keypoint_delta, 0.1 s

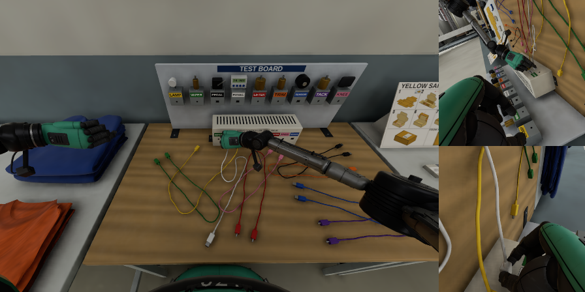R 42 511 516, -1 61 79, -99 8 -8, 2, tips 17 36 123, 16 60 125, 7 45 63, -10 43 56, -22 41 51. L -361 333 382, 29 37 88, -94 -7 34, 15, tips 15 -26 124, 15 -68 125, 7 -44 74, -10 -40 66, -21 -39 59. Base. Head 0 43. Camera 568, 0 72 69, 100 0 0

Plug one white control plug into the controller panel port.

R500501503498499500506498501t500517494i503482493m500500501r500500500l501500501 L500501502496499501505500498t500500500i500500500m500500500r500501499l500500500 B500500500
